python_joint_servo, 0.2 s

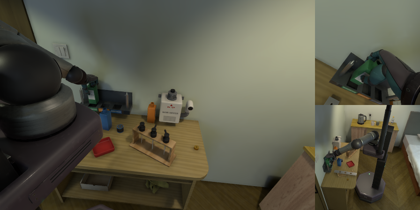R joints -74 79 -47 100 -5 -28 66, 545 312 185, 26 8 -96, 92 29 27, 42, tips 16 18 124, 23 75 125, 6 75 125, -10 43 56, -22 42 51. Torso joints 790. Base. Camera -127 -327 676, 79 25 -55, 35 -93 8
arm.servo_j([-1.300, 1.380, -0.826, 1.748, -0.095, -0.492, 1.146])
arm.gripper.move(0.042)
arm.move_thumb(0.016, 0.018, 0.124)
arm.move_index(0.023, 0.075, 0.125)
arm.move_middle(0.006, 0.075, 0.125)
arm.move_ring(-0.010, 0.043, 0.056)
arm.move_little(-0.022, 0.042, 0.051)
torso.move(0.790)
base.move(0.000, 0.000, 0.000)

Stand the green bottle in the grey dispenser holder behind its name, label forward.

arm.servo_j([-1.273, 1.350, -0.797, 1.755, -0.159, -0.497, 1.141])
arm.gripper.move(0.027)
arm.move_thumb(0.016, 0.037, 0.120)
arm.move_index(0.022, 0.066, 0.124)
arm.move_middle(0.005, 0.067, 0.123)
arm.move_ring(-0.010, 0.042, 0.056)
arm.move_little(-0.021, 0.042, 0.051)
